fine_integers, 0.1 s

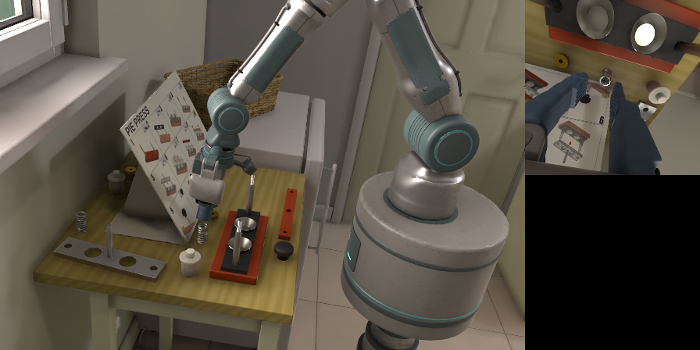R 514 131 86, 13 0 -99, 2 100 1, 39. Base. Camera 348 1070 710, 5 -88 -47, -99 -11 11
51402,13105,8649,318,30151,79,3923,0,0,0

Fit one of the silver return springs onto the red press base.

51603,13065,8012,-29,30116,64,3923,10,0,0
